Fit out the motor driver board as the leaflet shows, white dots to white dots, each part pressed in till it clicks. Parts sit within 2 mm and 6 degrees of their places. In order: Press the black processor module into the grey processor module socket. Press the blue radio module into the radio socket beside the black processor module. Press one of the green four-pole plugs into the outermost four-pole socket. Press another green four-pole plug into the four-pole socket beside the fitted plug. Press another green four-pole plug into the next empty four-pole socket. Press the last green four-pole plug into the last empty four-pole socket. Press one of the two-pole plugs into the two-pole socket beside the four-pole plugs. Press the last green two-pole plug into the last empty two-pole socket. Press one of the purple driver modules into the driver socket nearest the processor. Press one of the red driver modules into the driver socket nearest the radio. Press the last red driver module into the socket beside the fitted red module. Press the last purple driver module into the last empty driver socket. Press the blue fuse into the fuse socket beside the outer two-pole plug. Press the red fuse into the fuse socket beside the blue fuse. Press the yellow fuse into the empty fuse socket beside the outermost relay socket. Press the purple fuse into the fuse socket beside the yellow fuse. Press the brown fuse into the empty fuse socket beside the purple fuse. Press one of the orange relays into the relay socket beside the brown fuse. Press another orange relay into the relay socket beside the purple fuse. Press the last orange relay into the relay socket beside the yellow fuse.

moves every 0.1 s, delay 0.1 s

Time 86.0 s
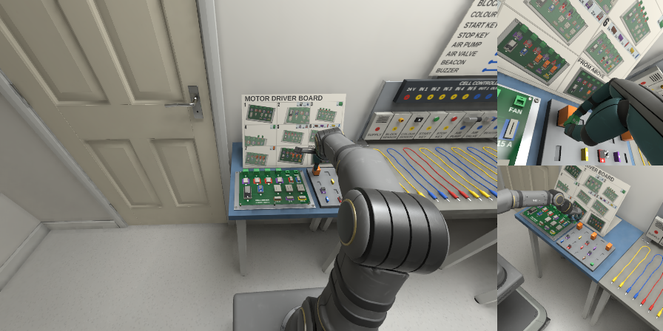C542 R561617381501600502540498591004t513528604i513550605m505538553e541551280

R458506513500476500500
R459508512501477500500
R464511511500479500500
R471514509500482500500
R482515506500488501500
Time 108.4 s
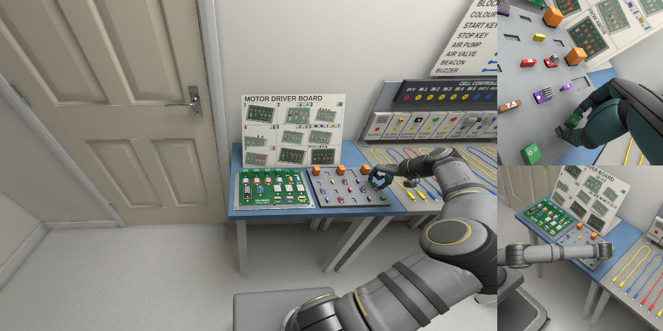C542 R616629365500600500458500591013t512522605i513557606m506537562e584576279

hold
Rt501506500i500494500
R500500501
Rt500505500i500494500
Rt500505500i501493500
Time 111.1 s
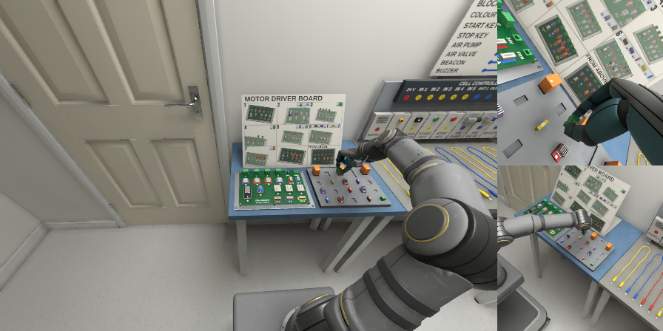C542 R582617377500600501475499597004t513528604i514550605m506538552e567558280

R434501516501509500500
R434502516501509500500
R435505515501509500500
R437507515501509500500
R444512514501508501500
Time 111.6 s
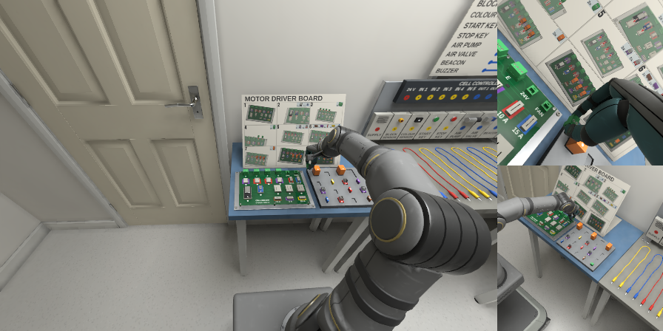C542 R554618384500600502488498599004t513528604i514550605m506538552e554553281

R453516512500507501500t502510497
R470517508500505501500
R485516504
R496510501
hold
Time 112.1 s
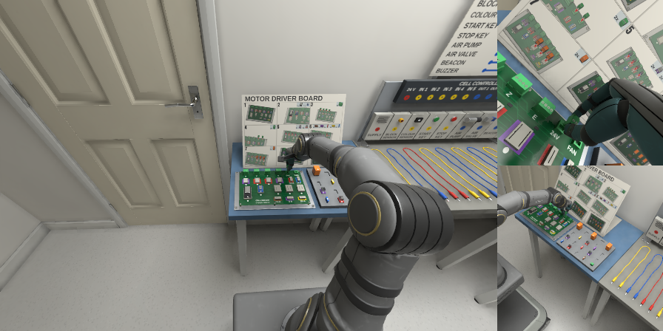C542 R539624387499600502496498600004t513527604i514550605m506538552e548554286

R500502500
hold
hold
hold
R501501500499503499500
R501502501498506499500
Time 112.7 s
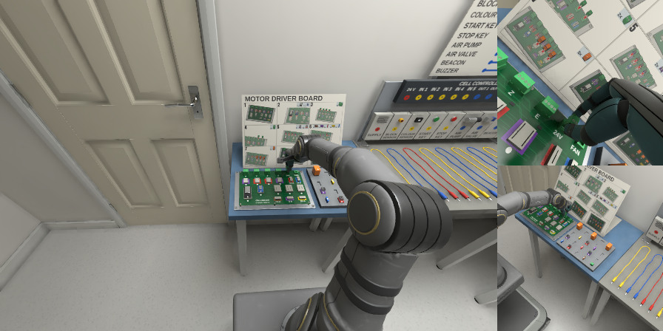C542 R539625387499600502496498600004t513527604i514550605m506538552e548554286

R501503501
R501503501
R501503500
R500503500
R500503500
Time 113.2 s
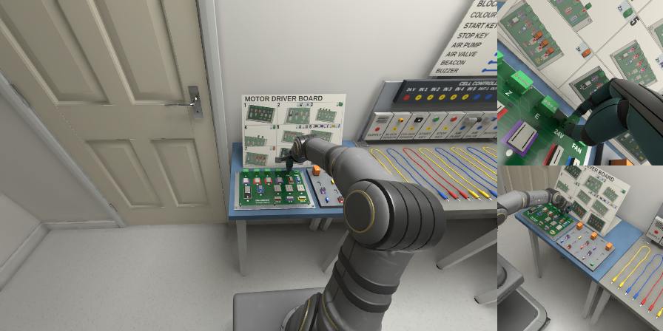C542 R539626387500600501501499600004t513527604i514550605m506538552e547554287

hold
hold
hold
R501503500t502518494i502483494m500499501
R501504500t503526489i504475488
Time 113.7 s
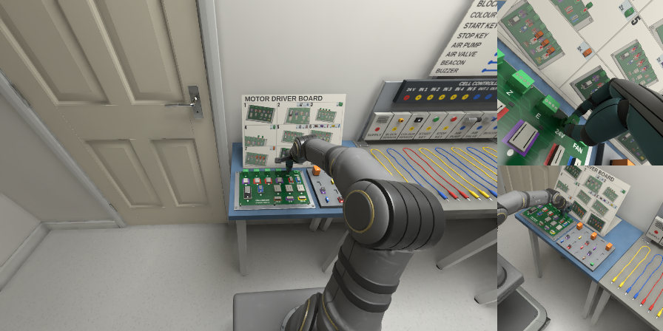C542 R537627384500600501502499600004t513527604i514550605m506538552e545555283

R501505500t503527488i505474487
R500506500
R500506500m500501500
hold
hold
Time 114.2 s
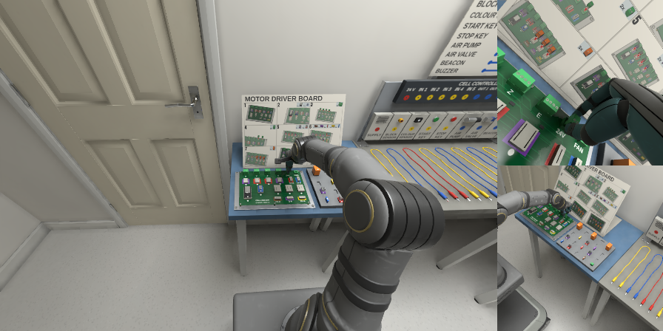C542 R537628384500600501502499600003t513529604i514550605m506538553e545555284

R501507500t506535480i508466478
R500508500t506536478i508464476
R500510500t506537478i508464475
R500511500
R500511500
